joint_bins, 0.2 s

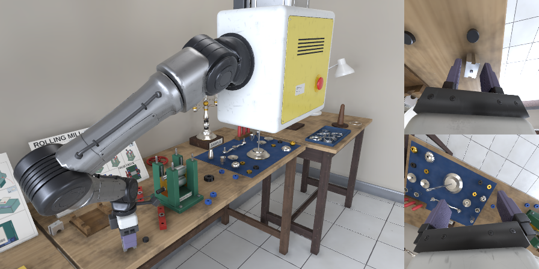R joints -42 121 12 125 96 -71 12, 327 -422 320, -31 -21 -93, -57 82 0, 94. L joints 26 62 -78 111 43 -61 126, 296 328 35, 0 0 -100, -92 38 0, 40. Torso joints 488. Base. Camera -376 710 625, 64 -70 -32, -74 -67 -2

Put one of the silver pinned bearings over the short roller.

128 128 128 128 128 128 128 255 128 128 128 127 128 128 127 1 128 128 128 128
